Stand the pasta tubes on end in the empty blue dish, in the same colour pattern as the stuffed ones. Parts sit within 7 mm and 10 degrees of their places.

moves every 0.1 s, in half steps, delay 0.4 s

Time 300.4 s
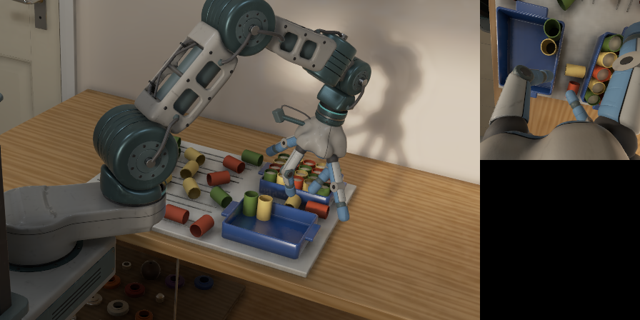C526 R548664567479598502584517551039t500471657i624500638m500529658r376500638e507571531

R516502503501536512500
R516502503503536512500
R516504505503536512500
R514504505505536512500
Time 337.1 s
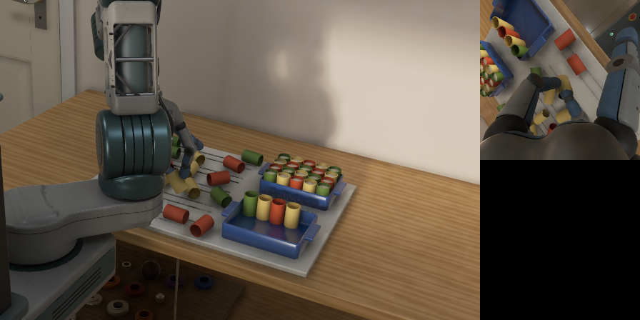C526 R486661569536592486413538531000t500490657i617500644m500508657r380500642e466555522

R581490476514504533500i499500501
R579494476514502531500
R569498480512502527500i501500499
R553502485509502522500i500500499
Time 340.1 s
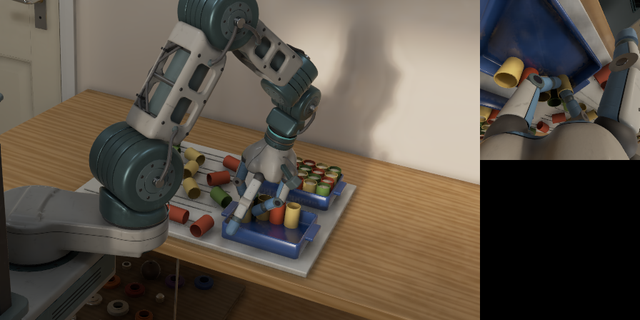C526 R521672560478597510410476537001t500489657i616500644m500509657r380500642e497563514

Rt500499500i505500496m500502500
R500498500i504500497r497500497
R500488500
R498478502i501500499
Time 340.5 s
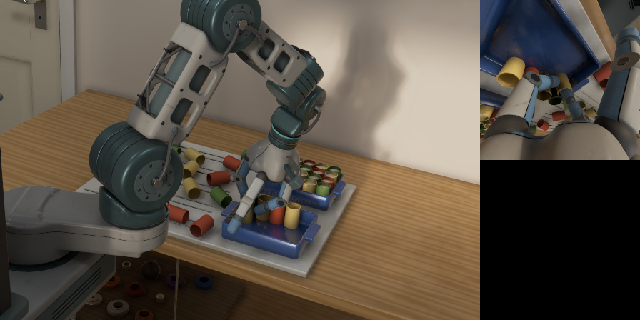C526 R522671560476596511411473536008t500486657i619500643m500513657r380500641e498564513

R496468506500500498500i501500499
R497464514498500494500t500494500m500507500
R492466536493502486500t500489500m500511500
R483472559489502477500
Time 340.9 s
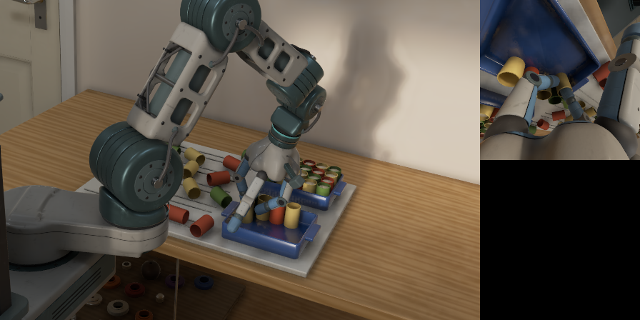C526 R522670560476596511411473536010t500485657i623500639m500514657r376500639e497563513

R478480581486500471500
R475486592486502467500
R475490597484502465500e458508578
R473494600484502465500
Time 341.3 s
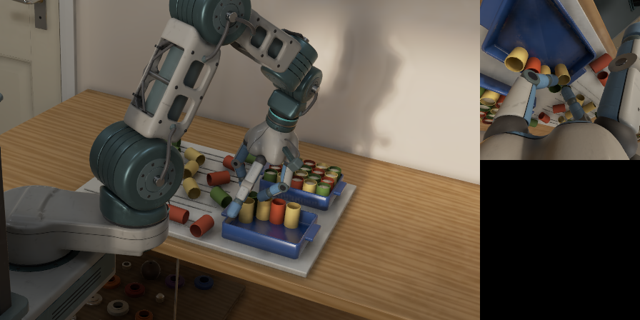C526 R521663565483598508409481538024t500478657i624500638m500521657r376500638e490560516

R474500602484502465500
R476504603484502465500
R476508605484500465500
R476512601484500465500
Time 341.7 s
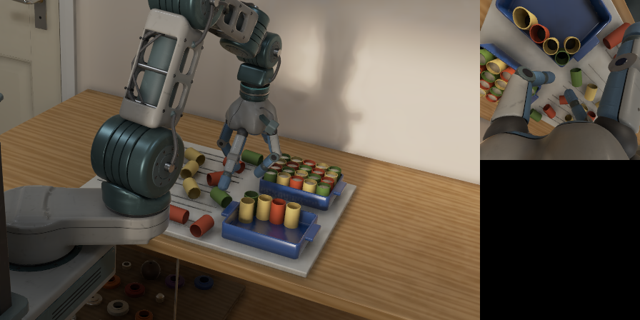C526 R516660584507600498408507540032t500474657i624500638m500525657r376500638e481561532

R477516593486502465500
R481520583486502467500
R486524567488500473500
R489526551491500478500
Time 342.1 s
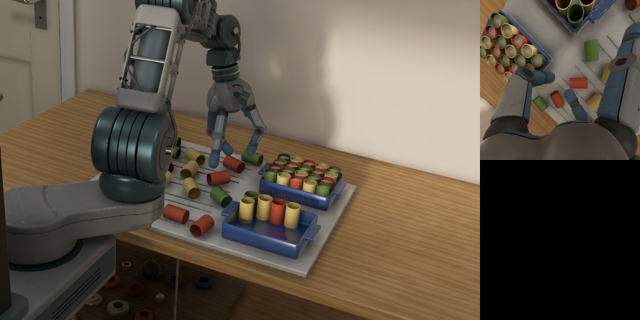C526 R512660606530594486414533538032t500474657i624500638m500525657r376500638e470570559

R496524530493500486500
R501522514498500494500
R504514504
hold
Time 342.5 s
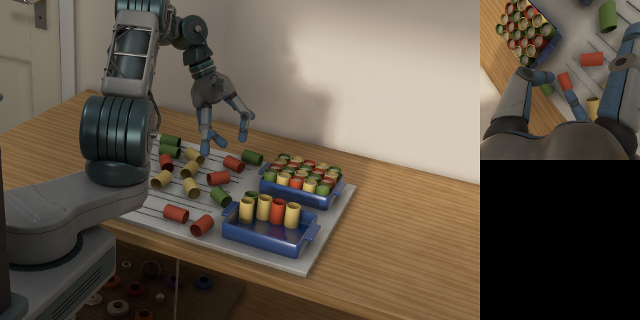C526 R509664622548585477423553535032t500474657i624500638m500525657r376500638e458584582

hold
hold
hold
hold
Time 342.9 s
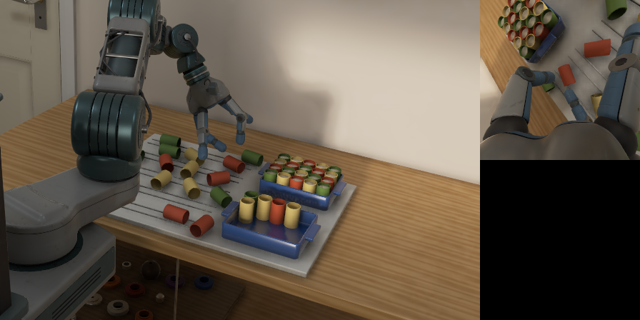C526 R509668625552582476426557535032t500474657i624500638m500525657r376500638e456587585

hold
R500514500
R502526498
R504530498
R504524496
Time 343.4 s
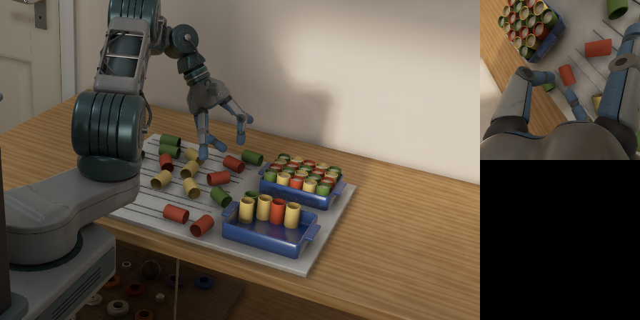C526 R509668625552582476426557535032t500474657i624500638m500525657r376500638e456587585

R506516492
R509508489
R512502491
R511500489t500504500m500496500
